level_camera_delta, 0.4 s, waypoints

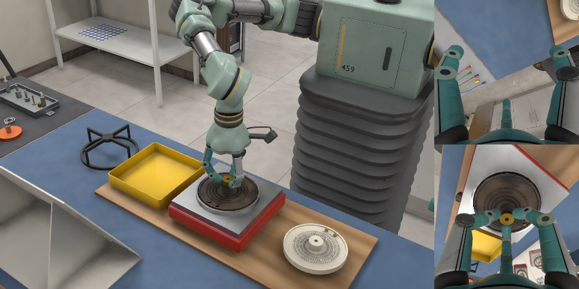R 23 662 847, 0 100 0, -57 0 -82, 24, tips 0 -20 146, 18 9 146, -17 10 146. L 436 540 568, 0 100 0, -82 0 57, 142, tips 0 82 147, 71 -41 147, -71 -41 147. Base. Camera 779, 0 56 83, 100 0 0

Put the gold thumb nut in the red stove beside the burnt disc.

R500501501500622501511t500494501i505503501m495503500 L500500500 B500500500
